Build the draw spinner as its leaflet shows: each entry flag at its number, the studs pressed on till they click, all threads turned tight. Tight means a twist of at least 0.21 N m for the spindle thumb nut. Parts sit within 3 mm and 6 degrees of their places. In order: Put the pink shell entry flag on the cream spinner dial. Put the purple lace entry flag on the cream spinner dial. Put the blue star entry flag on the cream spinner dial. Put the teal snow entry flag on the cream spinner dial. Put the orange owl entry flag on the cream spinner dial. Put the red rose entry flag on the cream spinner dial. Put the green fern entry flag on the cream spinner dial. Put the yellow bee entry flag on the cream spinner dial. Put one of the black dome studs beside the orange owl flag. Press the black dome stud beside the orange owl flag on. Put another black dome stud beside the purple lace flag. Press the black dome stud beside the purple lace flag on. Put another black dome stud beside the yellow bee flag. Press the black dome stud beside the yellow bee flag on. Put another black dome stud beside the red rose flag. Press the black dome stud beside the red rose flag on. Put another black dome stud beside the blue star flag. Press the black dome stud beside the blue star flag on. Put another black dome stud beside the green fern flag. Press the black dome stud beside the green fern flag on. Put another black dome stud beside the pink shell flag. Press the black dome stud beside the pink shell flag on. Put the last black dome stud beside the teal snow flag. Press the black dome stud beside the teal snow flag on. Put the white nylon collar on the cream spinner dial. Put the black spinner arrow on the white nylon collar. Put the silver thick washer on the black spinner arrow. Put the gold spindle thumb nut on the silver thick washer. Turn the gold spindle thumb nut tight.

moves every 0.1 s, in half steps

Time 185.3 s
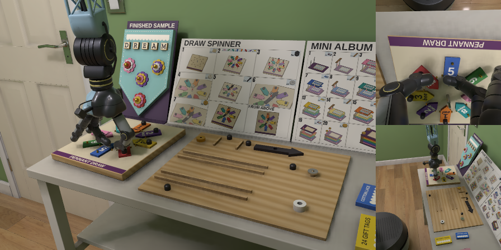C524 R436613479498600502415498553020t500477660i530624657m500520660r470625657e432430458

R501488498
R508476496
R517468493503498505500t500500499
R547464486501494503500t500503495e547470465
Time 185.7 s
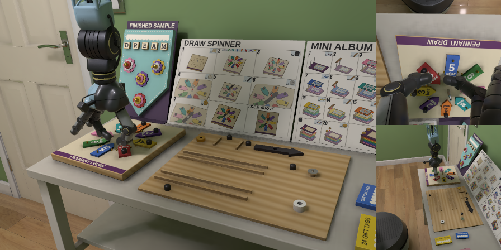C524 R438607478495600503414494551022t500475663i530624657m500520660r470625657e439425454

R576466478501490503500e566474452
R608478472501488503500t500502496
R624490466499484502500t500501498
R629498464500484500500
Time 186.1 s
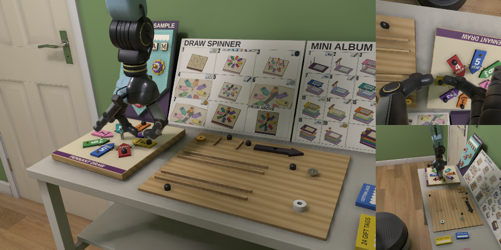C524 R462603472494600503409493542019t500478658i530624657m500520660r470625657e456422442

R629500466500484500500
R629500464500484500500
R630500462500484500500
R629500464500484500500
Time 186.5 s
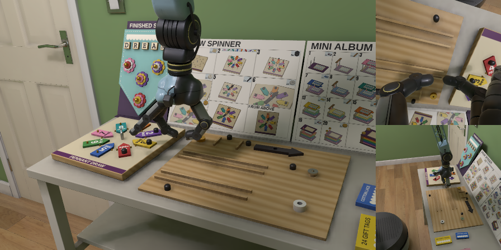C524 R490603465493600502405493530019t500478658i530624657m500520660r470625657e475426425

R629500466500484500500e563528430
R629500466501484498500e555532434
R627502465501484498500e554538431
R629500464501484498500e549542432
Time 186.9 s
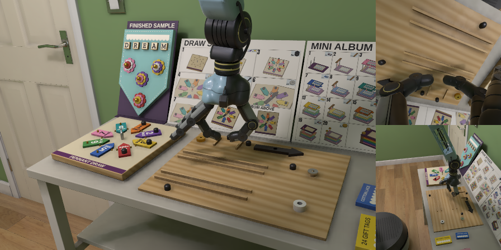C524 R518603458493600501402493518019t500478658i530624657m500520660r470625657e488433410

R629500464501486498500
R627504465500486500500
R624512466500484500500
R608528470501486498500
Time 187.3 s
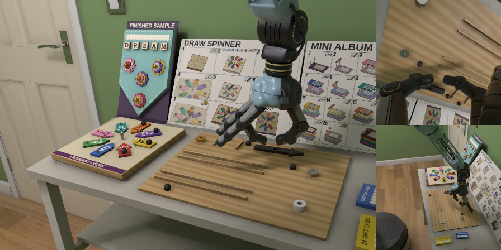C524 R542604451492600500401492508019t500478658i530624657m500520660r470625657e497446397

R585542477501490498500
R550544489501494498500
R522538497
R504522499
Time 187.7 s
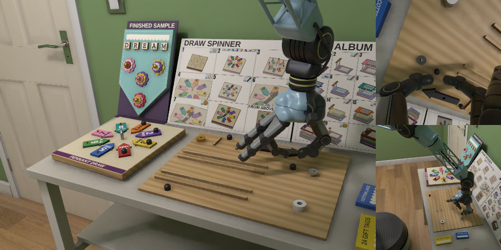C524 R555613448492600500400492502019t500478658i530624657m500520660r470625657e499462393

hold
hold
hold
hold
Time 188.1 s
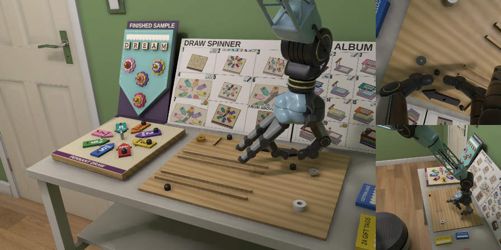C524 R555614448493600500400493503019t500478658i530624657m500520660r470625657e499462393

R500510500
R500520500
R500524500
R499522502t500501500m500498500
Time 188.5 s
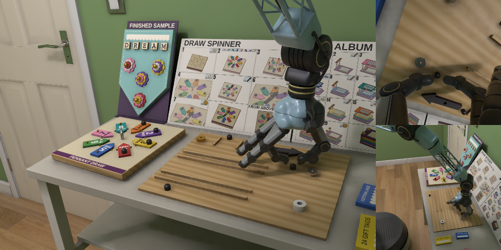C524 R555618448492600500400492503019t500478658i530624657m500520660r470625657e499465394

R500514500501500498500t500501499m500498499
R500508500t500502499i500497502m500496498r500497503
Rt500502500i500500499m500499500r500500499
Rt500501499i500499500m500498499r500499501
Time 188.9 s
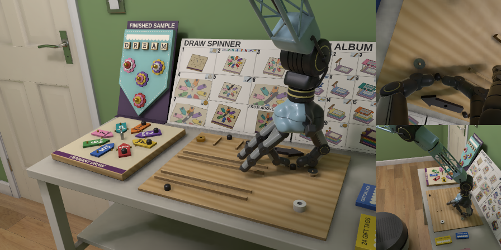C524 R555619448493600500400493503015t500479658i530622658m500517660r470623658e499467394

Rt500500501i500503498m500500501r500502498
R500502500t500504500m500496500
Rm500496501
Rt500505500m500495500
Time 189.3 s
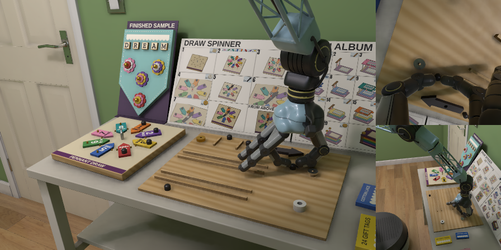C524 R555620448493600500400493503009t500482658i530625657m500514660r470622660e499468394

Rt500504500m500495500
R498500499t500500499m500498498r500503498
Ri500497503m500497497r500499500
Rt500500498i500495504r500497502
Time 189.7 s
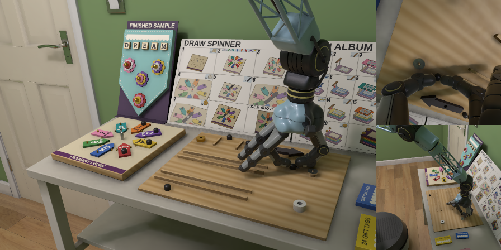C524 R555620448493600500400493503008t500482658i530623659m500514660r470621660e499467394

Rt500502499i500494505m500496499r500493505
Rm500497499r500494505
Ri500495504r500494505
R500498500i500495504r500495504
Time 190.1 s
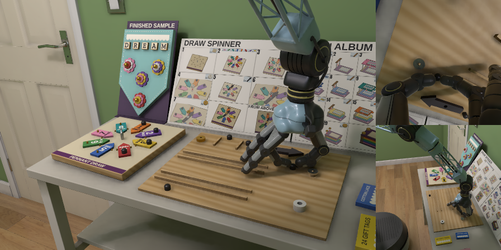C524 R555620448493600500400493503008t500482658i530617663m500513660r470615665e499468394

R497484501
R493466502
R477444505
R452430512
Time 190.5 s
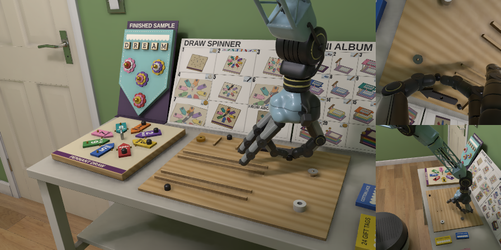C524 R552611449494600501400494503008t500482658i530614666m500513660r470612667e499459394

R416438519
R386458526
R373480530
R371494530
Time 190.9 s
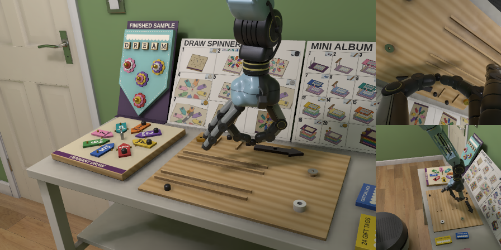C524 R527603454494600501400494503008t500482658i530614666m500513660r470612667e495439400

R368500531
R370500532
R370500532
R369502529
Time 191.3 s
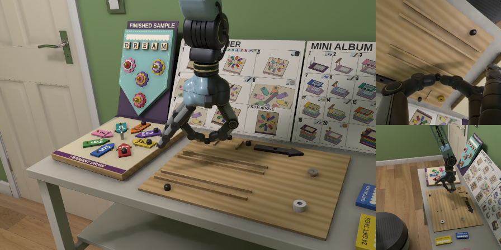C524 R499603460494600501400494503008t500482658i530614666m500513660r470612667e485430414

R371500530e438474577
R371500530e431476579
R370498532e427478575
R369500529e422482574
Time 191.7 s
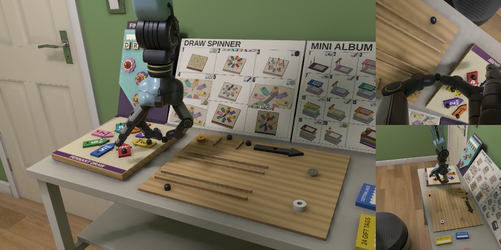C524 R471603466494600500400494503008t500482658i530614666m500513660r470612667e469424431

R369500529e415486574
R371500530e412488570
R370500532e406494569
R373506530499498502500e404496564
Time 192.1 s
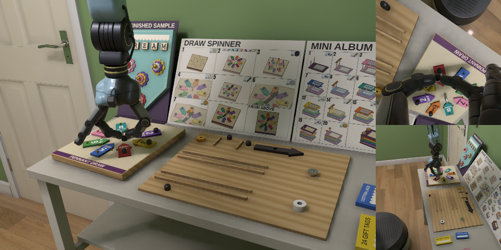C524 R443604473494600500400494503008t500482658i530614666m500513660r470612667e450421446

R385516526e412512558
R405524522e426518548
R439528514e452526533
R470528507e479526519
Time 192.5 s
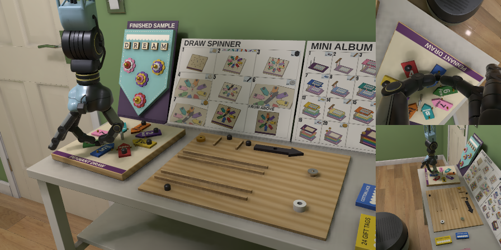C524 R425609476493600500400493502008t500482658i530614666m500513660r470612667e433424457

R491518501e496516507
Re502506501
hold
hold
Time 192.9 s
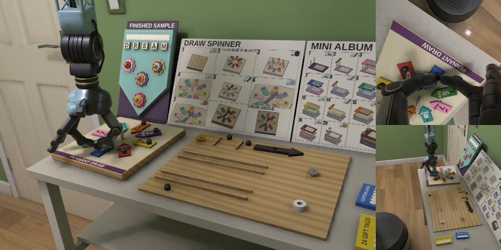C524 R425610476493600500400493502008t500482658i530614666m500513660r470612667e432427458

hold
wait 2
R500502500500502500500
R498506499
R499508497
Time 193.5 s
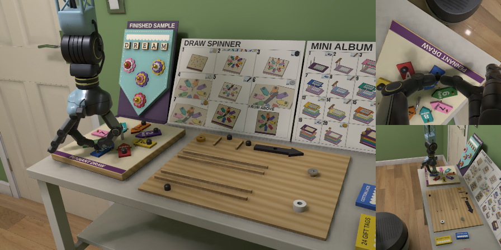C524 R425611476493600500400493503008t500482658i530614666m500513660r470612667e432427458

R501508498
R500508500
R500510500
R500508500
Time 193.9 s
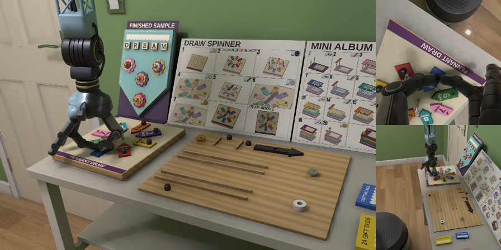C524 R425613476493600500400493503008t500482658i530614666m500513660r470612667e433429458

R500506500
hold
hold
Rm500498499r500499501
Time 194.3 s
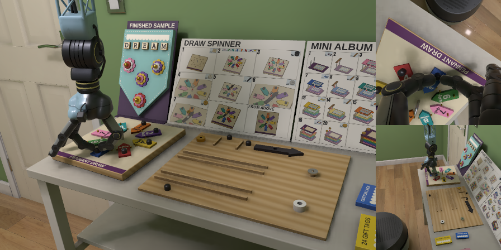C524 R425613476493600500400493503008t500482658i530614666m500513660r470612667e433430458

R501498498t500501500m500499500r500499500
R501490498t500499500m500501500r500500499
R496482499r500501499
R477484501t500498500m500501500
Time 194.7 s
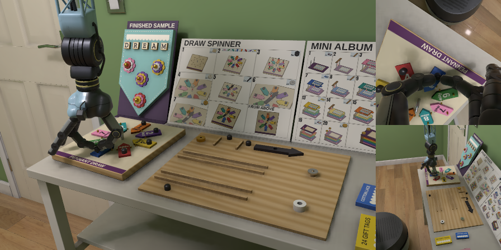C524 R425612476493600500400493503009t500482658i530614666m500514660r470611667e432428458

R457492503t500497500i500504497m500504500r500505497
R452500506t500496500i500507494m500506500r500508494
R457504503t500497500i500508493r500509493
R475512500i500507494r500508494
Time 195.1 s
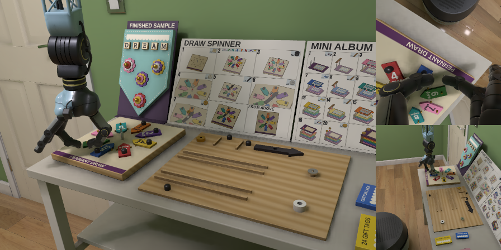C524 R415611477493600500400493503017t500478658i530619662m500519660r470619662e425427461

R492518499i500505496r500505496
R500522500r500503498
R500526500i500501499
R498532499
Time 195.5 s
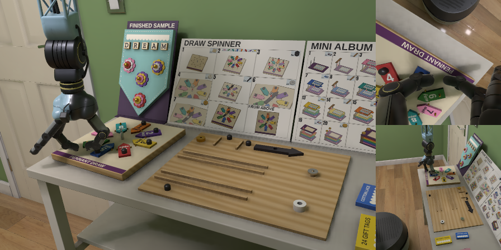C524 R415613477495600500400495503017t500479656i530624657m500520660r470624658e421429463

R498538499t500498503r500501499
R496542499t500497504i500502498
R496542499t500496506
R496542499
